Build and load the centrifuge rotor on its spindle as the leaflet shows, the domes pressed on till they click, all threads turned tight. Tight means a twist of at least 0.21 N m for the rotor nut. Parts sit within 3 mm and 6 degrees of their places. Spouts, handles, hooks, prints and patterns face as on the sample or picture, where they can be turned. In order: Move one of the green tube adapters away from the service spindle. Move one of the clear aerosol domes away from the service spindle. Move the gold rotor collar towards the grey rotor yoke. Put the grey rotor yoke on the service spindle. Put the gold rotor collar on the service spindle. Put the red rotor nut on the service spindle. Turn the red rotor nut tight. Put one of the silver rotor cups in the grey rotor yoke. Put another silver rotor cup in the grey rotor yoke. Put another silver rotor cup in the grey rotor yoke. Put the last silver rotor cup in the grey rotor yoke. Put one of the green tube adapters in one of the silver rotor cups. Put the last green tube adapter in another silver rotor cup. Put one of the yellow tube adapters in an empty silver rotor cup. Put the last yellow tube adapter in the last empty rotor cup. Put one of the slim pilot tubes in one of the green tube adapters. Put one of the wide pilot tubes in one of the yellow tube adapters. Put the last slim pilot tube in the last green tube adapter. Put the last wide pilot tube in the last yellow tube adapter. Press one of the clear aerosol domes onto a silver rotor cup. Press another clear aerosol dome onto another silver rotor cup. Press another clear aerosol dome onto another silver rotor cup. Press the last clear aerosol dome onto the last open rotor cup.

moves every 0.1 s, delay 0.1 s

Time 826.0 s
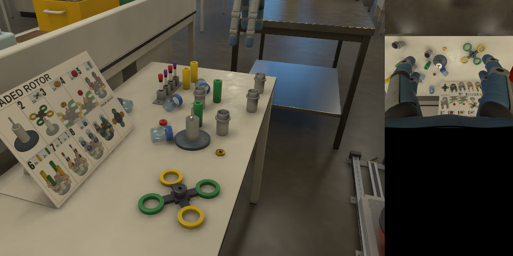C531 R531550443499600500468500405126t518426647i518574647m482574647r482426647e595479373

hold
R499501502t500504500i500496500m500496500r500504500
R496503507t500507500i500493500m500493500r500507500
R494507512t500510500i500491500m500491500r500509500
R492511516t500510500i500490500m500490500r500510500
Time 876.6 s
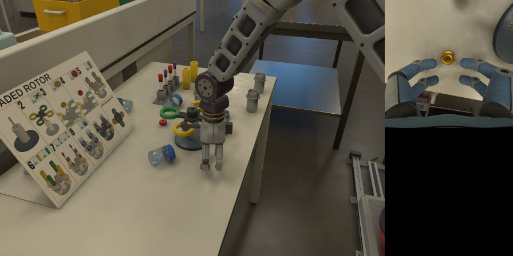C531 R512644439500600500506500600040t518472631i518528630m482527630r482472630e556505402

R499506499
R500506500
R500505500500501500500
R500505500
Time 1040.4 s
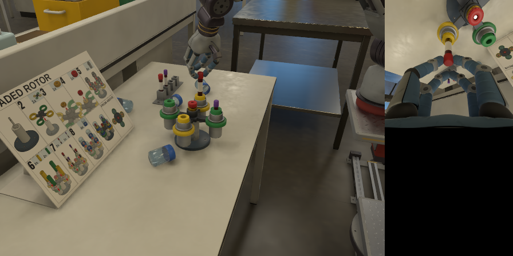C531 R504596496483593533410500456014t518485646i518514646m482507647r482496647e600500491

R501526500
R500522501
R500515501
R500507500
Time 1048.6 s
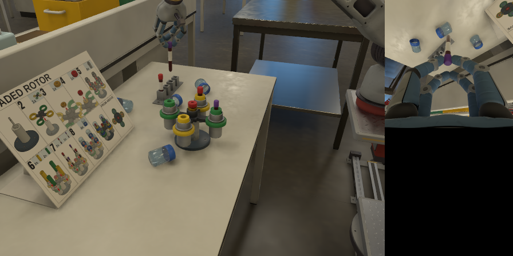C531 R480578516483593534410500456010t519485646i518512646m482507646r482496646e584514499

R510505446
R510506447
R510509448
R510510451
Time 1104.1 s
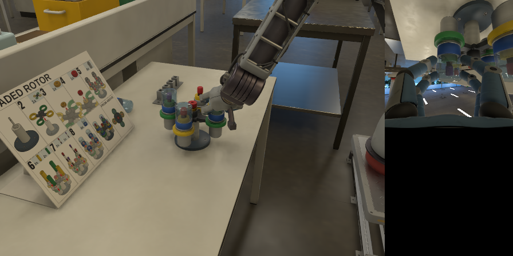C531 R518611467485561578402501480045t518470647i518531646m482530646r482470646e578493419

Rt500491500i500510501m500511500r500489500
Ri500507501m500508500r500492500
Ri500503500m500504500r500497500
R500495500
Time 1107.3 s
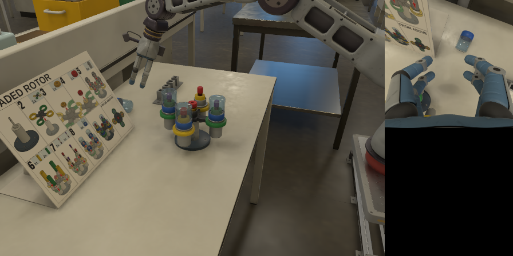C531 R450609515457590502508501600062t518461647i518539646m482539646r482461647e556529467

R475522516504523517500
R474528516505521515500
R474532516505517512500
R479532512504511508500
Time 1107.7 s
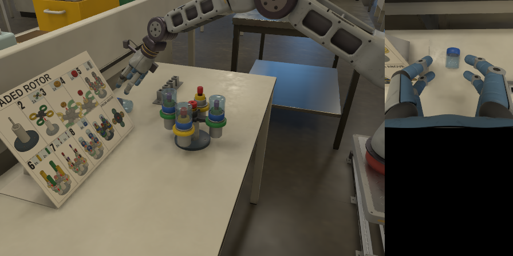C531 R439620523443579522538501593062t518461647i518539646m482539646r482461647e552536467

R487526506503505505500
R495516502
hold
R500501499500500500500
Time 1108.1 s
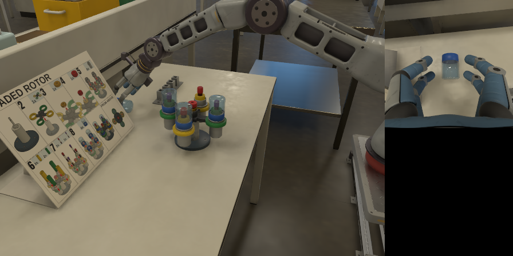C531 R436628525441576527542501591062t518461647i518539646m482539646r482461647e549542467

hold
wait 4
R500502503
R500506505501500500500
R500512503
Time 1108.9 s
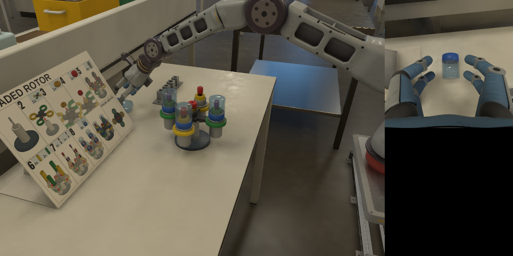C531 R436628526441576527542501591062t518461647i518539646m482539646r482461647e549543468

R500517501
R501522500
R501523500t500502500i500498500m500498500r500502500
R500518500t500505500i500495500m500495500r500505500
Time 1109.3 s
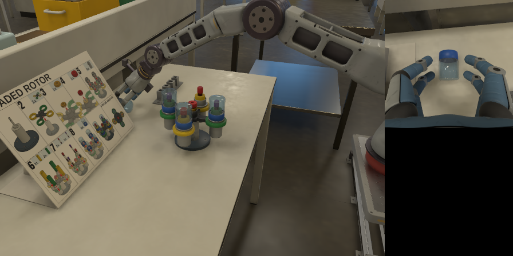C531 R436636526441576527542500591062t518461647i518539646m482539646r482461647e548548469

R500513500t500505500
R500506500t500505500i500495500m500495500r500505500
Rt500505500i500495500m500495500r500505500
Rt500505500i500495500m500495500r500505500
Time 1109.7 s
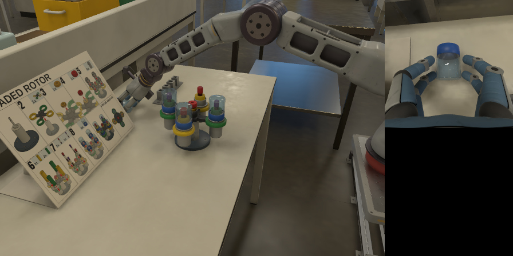C531 R436641526441576527542500591050t518467647i518533647m482534646r482466647e547550469

Rt500505500i500495500m500495500r500505500
Rt500505500i500495500m500496500r500505500
Rt500501500i500499500m500495500r500505500
Rt500504499i500494499m500495499r500505499
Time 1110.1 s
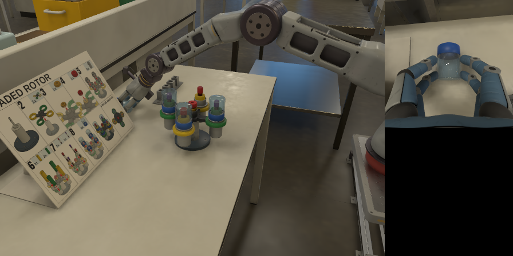C531 R436641526441576527542500591043t518471647i518530647m482530647r482471647e547550469

Rt500511497i500484496m500485496r500515496
Rt500517495i500475492m500476493r500524492
Rt500518494i500474491m500475491r500525491
R500499500m500476492
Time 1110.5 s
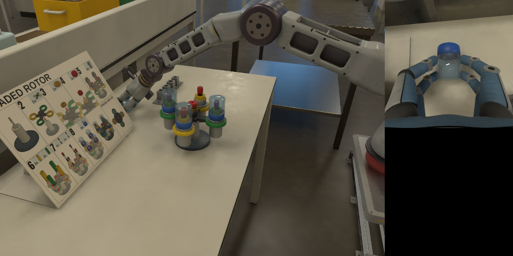C531 R436641526441576528542500591039t519473646i518528646m482528646r482474646e547550469

R501493499r500523492
R504485498
R513477494499501498500
R522473490497504495500
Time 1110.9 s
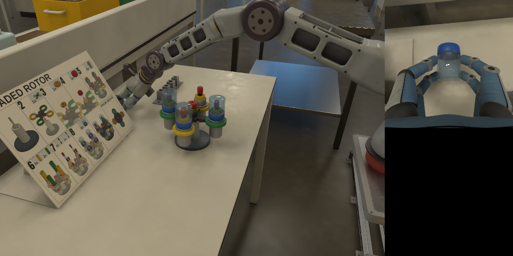C531 R439635525442577527543500591039t519473646i518528646m482528646r482474646e549544468

R529469487494508490500
R533468486492513484500
R533468486490516481500
R531471486487517480500
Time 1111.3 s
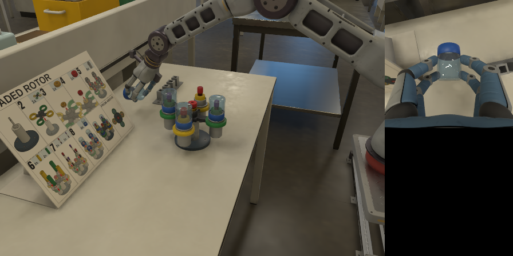C531 R452622519463589526557500582039t519473646i518528646m482528646r482474646e554530463

R530473487485517481500
R530474487485517482500
R530474487483517483500
R531475487482516484500
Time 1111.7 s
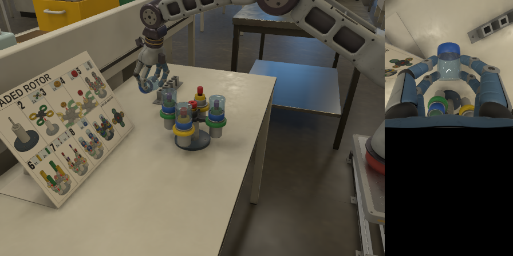C531 R466611512491599509576501565039t519473646i518528646m482528646r482474646e554530464

R532475488481516485500
R532475487480517486500
R533478487479517487500
R533478487479517489500
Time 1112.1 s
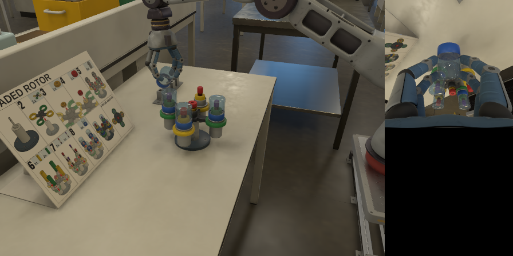C531 R480600506509598480590500544039t519473646i518528646m482528646r482474646e556533470

R534478488478517490500
R535479487477517492500
R536482487477516493500
R537484486477516495500
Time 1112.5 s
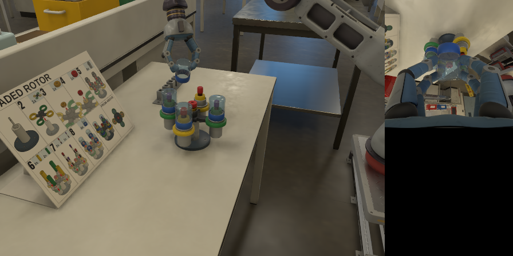C531 R494592500511587451597500523039t519473646i518528646m482528646r482474646e561529474

R532493487481513496500
R525502490487509498500
R514518495490506499500
R506527499493505499500
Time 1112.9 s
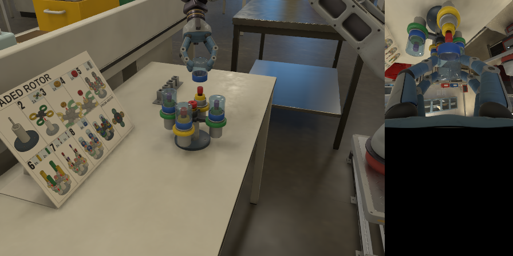C531 R506592494504571429600500505039t519473646i518528646m482528646r482474646e572520478

R501528500496503499500
R500519499498501500500
R499510500
hold
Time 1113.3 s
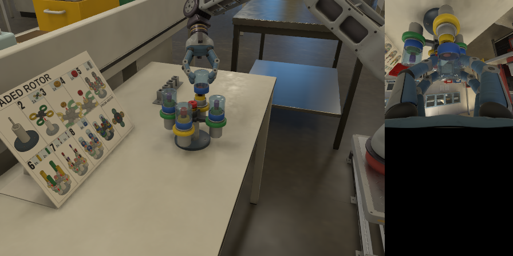C531 R506601494502568426600500502039t519473646i518528646m482528646r482474646e570524481

R500500500
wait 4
R498501500501500500500
R497504499502500501500
R498509499
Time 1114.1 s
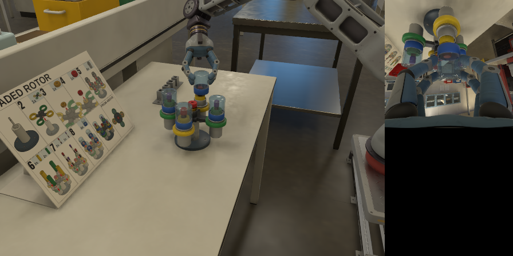C531 R506601494502568427600500502039t519473646i518528646m482528646r482474646e570524480

R499512500501500500500
R500513500
R500511500
R500507500
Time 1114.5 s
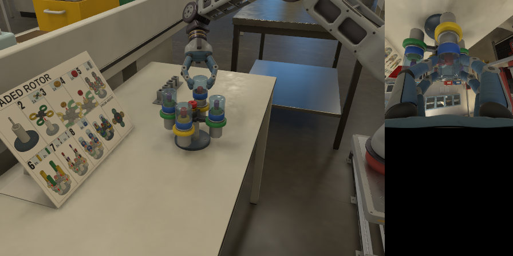C531 R505606494502569428600500503039t519473646i518528646m482528646r482474646e569526481

hold
hold
hold
R500505500
R500511500
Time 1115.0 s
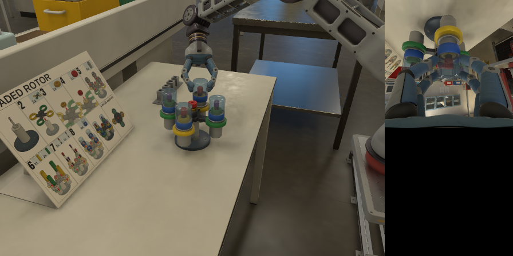C531 R505607494502569428600500503039t519473646i518528646m482528646r482474646e569526481

R500514500
R500513500m501476492r501522493
R500514500
R500517500r500523492
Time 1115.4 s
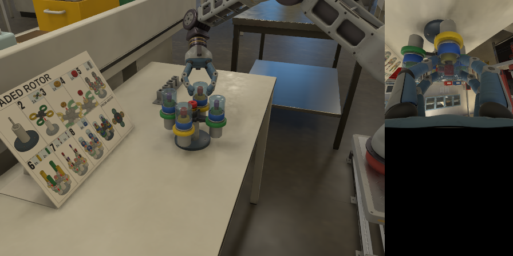C531 R505611494502569428600500503038t518473646i518528646m482528646r482474646e568528482

R500517500
hold
hold
R500510500
R500506500
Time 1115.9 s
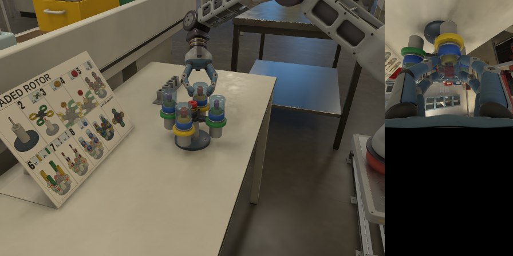C531 R505612494502569428600501503038t518474646i518528646m482528646r482474645e568528482

R500502500
R501500501
R501500501
R501500501t500512497i500481495m500482495r500517495
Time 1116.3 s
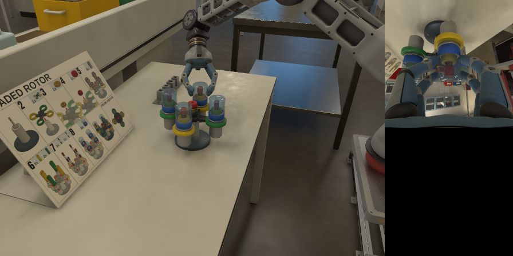C531 R505611494502570428600500503038t518474646i518528646m482527646r482475645e568527482

R501499501t500504499i500493499m500494499r500506499
Rt500500499i500501500m500501500r500500501
Rt500500499r500500499
Rt500500499r500500499
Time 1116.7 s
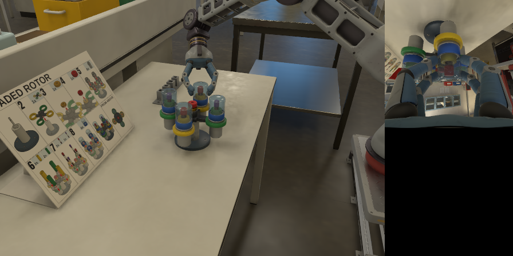C531 R506611494502569428600500503042t518472646i518530646m482529646r482473646e568527482

Rt500499500i500500499m500500499r500500499
Rt500497501i500502500m500502500r500498500
Rt500493501i500507500m500507500r500492500
Rt500491501i500509501m500510501r500488501
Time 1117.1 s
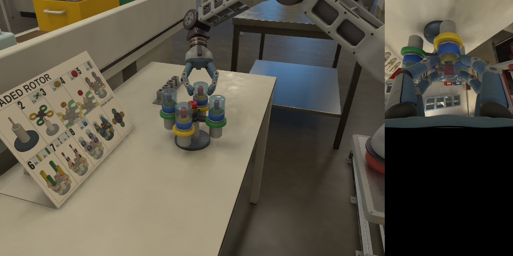C531 R506611494502569428600500503046t518469646i518531646m482531646r482471646e568527482

Rm500507500
Ri500503500r500496500
R500495500i500501500m500501500
R500485500
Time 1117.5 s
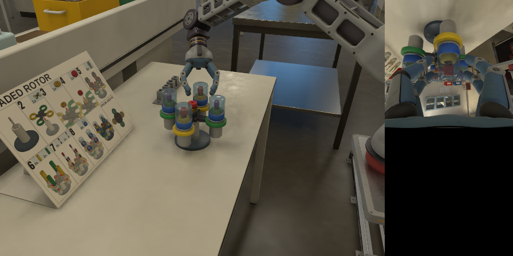C531 R506611494502569428600500503061t518462647i518539647m482539646r482461647e568527482

R500474500
R501467501
R504464505
R510464512
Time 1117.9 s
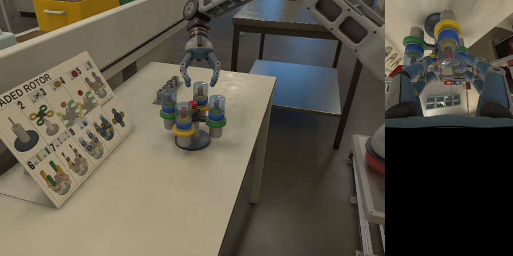C531 R506601494502569428600500502061t518461647i518539647m482539646r482461646e570523480

R516467519
R520471524
R520476524
R516482519
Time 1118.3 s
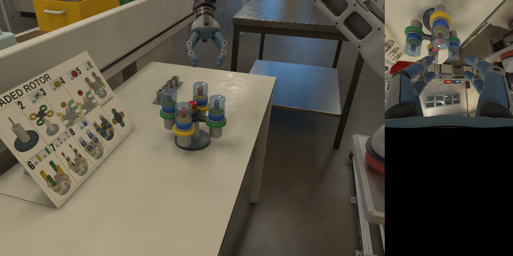C531 R513585503502570428600500502061t518461647i518539647m482539646r482461646e577519483

R510489512
R505496505
hold
hold
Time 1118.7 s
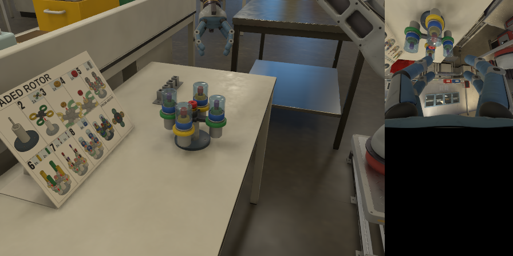C531 R517581507502569428600500503061t518461647i518539647m482539646r482461646e579519484

hold
hold
hold
hold
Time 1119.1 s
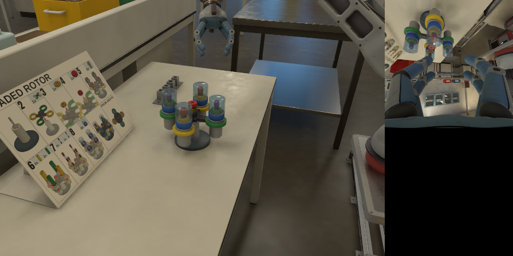C531 R517581507502569428600500503061t518461647i518539647m482539646r482461646e579519484

hold
hold
hold
hold
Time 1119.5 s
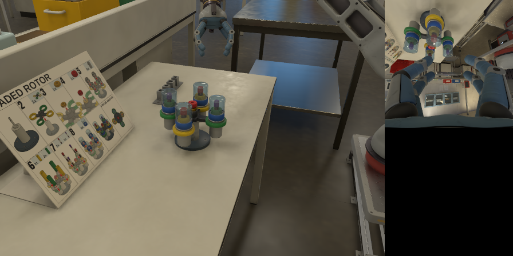C531 R517581507502569428600500503061t518461647i518539647m482539646r482461646e579519484

done
